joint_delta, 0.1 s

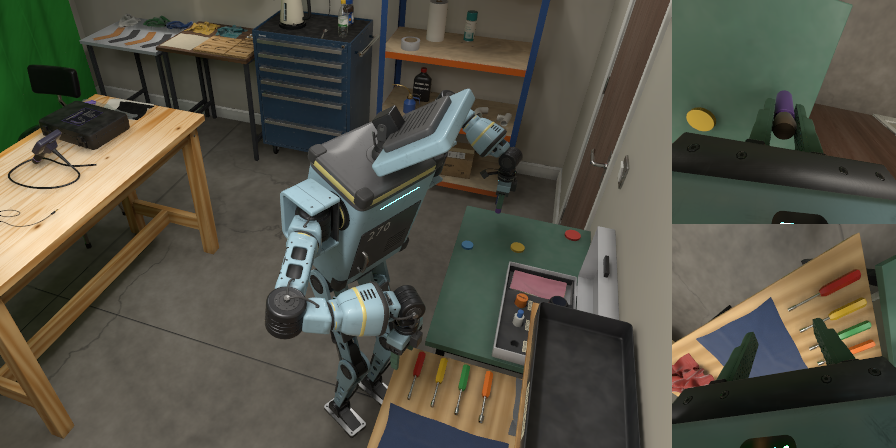R joints 103 56 -96 121 85 -83 53, 392 -245 978, 1 0 -100, -21 98 0, 70. L joints 93 126 -107 114 85 -63 16, 115 623 908, 0 0 -100, -46 89 0, 24. Torso joints 489. Base. Camera 959 -985 2192, -58 51 -63, 66 75 0

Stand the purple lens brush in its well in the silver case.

R498499499499500501499500 L496483519557479479579497 B500500500
